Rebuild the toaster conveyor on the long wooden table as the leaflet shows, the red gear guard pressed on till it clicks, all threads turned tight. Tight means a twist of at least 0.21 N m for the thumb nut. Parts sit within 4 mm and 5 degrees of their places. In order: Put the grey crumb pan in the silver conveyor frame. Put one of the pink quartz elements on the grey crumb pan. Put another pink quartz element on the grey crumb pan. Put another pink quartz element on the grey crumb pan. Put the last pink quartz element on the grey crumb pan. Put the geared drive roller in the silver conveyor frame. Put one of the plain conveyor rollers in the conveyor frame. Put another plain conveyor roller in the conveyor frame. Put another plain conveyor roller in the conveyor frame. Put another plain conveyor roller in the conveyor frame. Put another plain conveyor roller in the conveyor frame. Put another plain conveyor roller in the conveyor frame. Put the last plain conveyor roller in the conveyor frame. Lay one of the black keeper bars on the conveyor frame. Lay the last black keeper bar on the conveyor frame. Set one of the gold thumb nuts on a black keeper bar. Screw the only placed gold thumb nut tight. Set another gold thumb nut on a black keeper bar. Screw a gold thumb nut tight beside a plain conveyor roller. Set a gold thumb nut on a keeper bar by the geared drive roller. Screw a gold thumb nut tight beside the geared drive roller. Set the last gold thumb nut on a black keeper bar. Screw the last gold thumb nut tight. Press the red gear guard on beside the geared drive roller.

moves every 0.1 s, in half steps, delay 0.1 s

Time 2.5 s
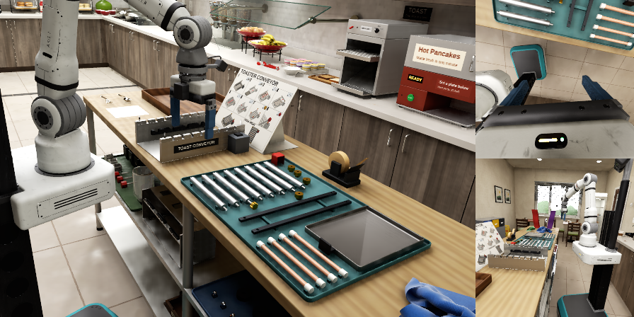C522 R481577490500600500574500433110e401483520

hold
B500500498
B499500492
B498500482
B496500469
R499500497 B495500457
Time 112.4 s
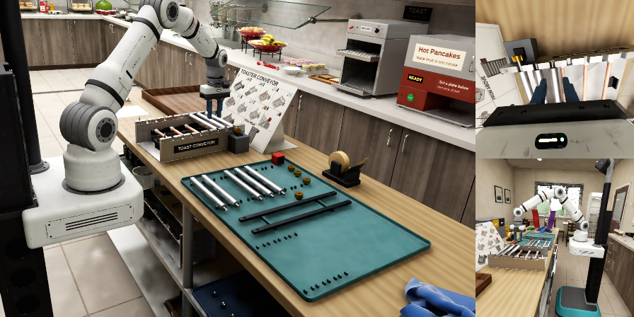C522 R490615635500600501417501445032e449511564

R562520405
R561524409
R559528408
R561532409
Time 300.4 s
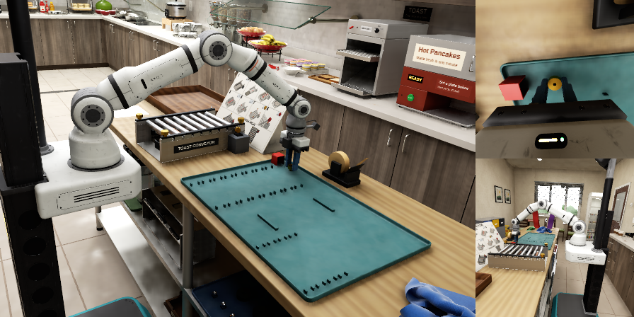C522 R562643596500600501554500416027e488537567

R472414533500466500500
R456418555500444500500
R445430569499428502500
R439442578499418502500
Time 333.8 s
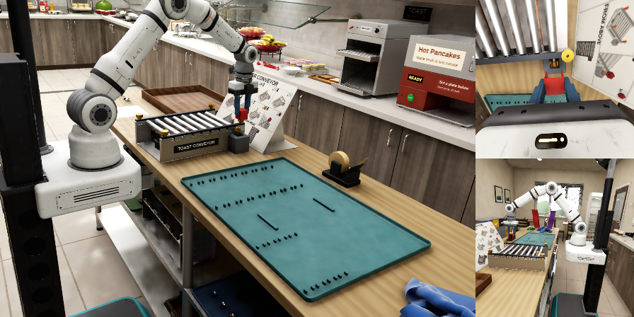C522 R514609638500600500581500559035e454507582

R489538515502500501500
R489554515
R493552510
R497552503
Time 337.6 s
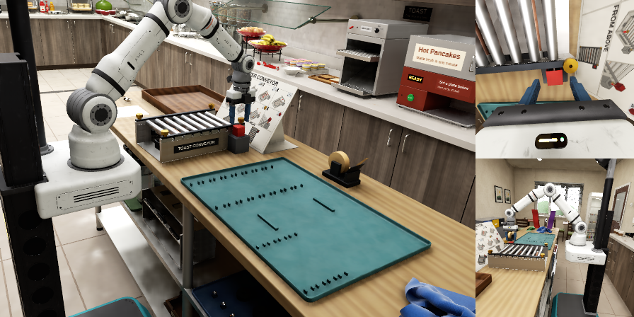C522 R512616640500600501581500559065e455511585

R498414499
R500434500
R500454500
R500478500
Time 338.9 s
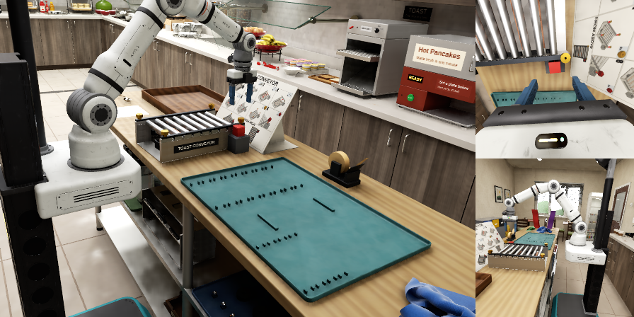C522 R512599640500600501581500559070e450504580

done
